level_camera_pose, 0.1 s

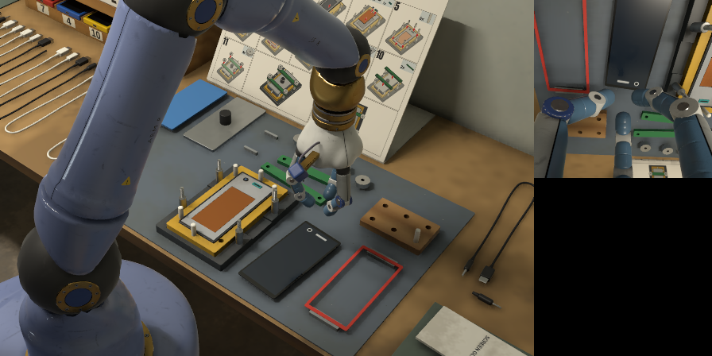R 100 765 846, -2 100 1, -46 -2 89, 22, tips 0 -19 146, 16 10 147, -16 10 147. Base. Camera 865, 1 65 76, 100 -2 0
R525691462498600501454498589022t500500500i500500500m500500500 B500500500

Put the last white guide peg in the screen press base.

R538692462499600501452499588022t500501500m500499500
